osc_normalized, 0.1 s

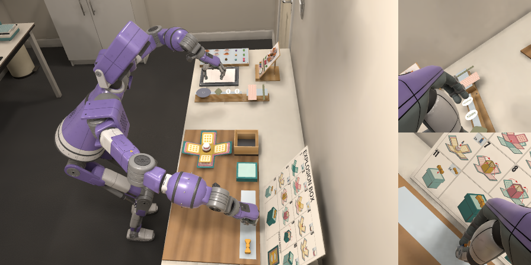R 647 -509 44, 0 0 -100, 99 12 0, 0, tips 15 39 124, 16 56 125, 6 44 69, -10 40 60. L 532 244 172, 0 0 -100, -100 0 0, 61, tips 14 -9 125, 24 -85 126, 6 -85 125, -10 -40 66. Base. Camera 597 -1232 1269, -8 70 -71, 100 2 -10

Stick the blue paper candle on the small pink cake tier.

[-0.039, 0.116, 0.012, 0.000, 0.000, 0.000, 1.00, 0.000, 0.000, 0.000, 0.000, 0.000, 0.000, 0.000, 0.001, -0.011, 0.000, 0.006, -0.010, 0.000, 0.000, 0.000, 0.000, 0.000, 0.000, -0.26, 0.000, 0.000, 0.000, 0.000, 0.000, 0.000, 0.000, 0.000, 0.000, 0.000, 0.000, 0.000, 0.000, 0.000, 0.000]
